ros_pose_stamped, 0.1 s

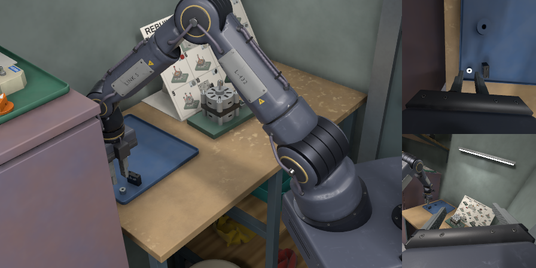R 348 -120 489, 55 83 -7, 78 -48 39, 110. L 328 581 60, 0 0 -100, 53 -85 0, 26. Base. Camera -668 588 857, 80 -18 -58, -25 -97 -5
right_pose: {position: {x: 0.3484, y: -0.1203, z: 0.4889}, orientation: {x: -0.560, y: -0.470, z: -0.653, w: 0.197}}
right_gripper: {position: 0.1100}
left_pose: {position: {x: 0.3282, y: 0.5813, z: 0.0603}, orientation: {x: 0.961, y: 0.278, z: 0.001, w: 0.000}}
left_gripper: {position: 0.0256}
base: {forward: 0.0000, left: 0.0000, turn_left: 0.000}

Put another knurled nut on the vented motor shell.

left_pose: {position: {x: 0.3281, y: 0.5808, z: 0.0569}, orientation: {x: 0.960, y: 0.280, z: 0.001, w: 0.000}}
